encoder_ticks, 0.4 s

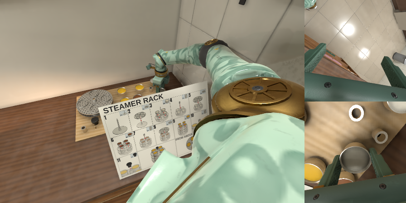R joints 71 67 -96 57 -103 74 -43, 424 -599 52, -1 -1 -100, 18 -98 0, 54. L joints 134 24 -127 114 158 -113 108, 350 208 328, -19 48 -86, 4 88 48, 110. Torso joints 422. Base. Head -53 46. Camera 88 -66 610, 42 -56 -72, -80 -60 0
2851,2808,956,2692,873,2889,1564,54,3577,2316,598,3349,3848,763,3273,110,422,0,0,2048,1440,2568

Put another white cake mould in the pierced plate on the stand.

2903,2805,953,2875,768,2941,1831,48,3577,2317,598,3350,3848,763,3273,110,422,0,0,2048,1440,2568
